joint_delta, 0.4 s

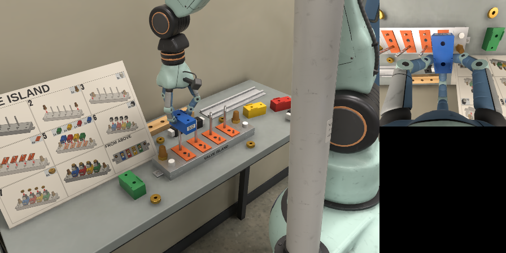R joints -18 10 118 -2 47 -41, 364 120 153, -4 0 -100, 51 86 -2, 36, tips 0 -26 147, 25 14 147, -21 12 146. Torso joints 280. Base. Camera -241 555 586, 66 -52 -54, -63 -77 -3

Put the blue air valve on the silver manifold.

R500513497500495505485t500512495i486489493m509494497 B500500500
